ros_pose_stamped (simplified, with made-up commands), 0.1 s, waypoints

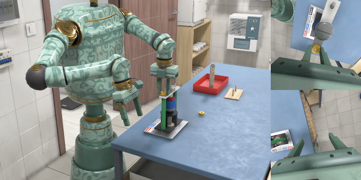R 454 -334 183, 30 1 -96, 0 -100 -1, 85. L 470 -103 213, 0 0 -100, 99 10 0, 27. Base. Camera 1056 -1315 753, -48 80 -37, 86 51 -2
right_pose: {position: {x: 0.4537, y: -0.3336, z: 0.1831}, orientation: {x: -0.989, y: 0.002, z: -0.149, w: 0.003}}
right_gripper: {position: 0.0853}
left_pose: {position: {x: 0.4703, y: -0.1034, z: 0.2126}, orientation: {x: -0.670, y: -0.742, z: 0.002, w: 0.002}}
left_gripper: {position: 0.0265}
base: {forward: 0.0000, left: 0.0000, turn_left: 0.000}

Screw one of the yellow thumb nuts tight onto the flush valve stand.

right_pose: {position: {x: 0.4544, y: -0.3332, z: 0.1829}, orientation: {x: -0.988, y: 0.003, z: -0.152, w: 0.003}}
left_pose: {position: {x: 0.4707, y: -0.1036, z: 0.2123}, orientation: {x: -0.540, y: -0.841, z: 0.002, w: 0.002}}
left_gripper: {position: 0.0375}
base: {forward: -0.0005, left: 0.0003, turn_left: 0.000}
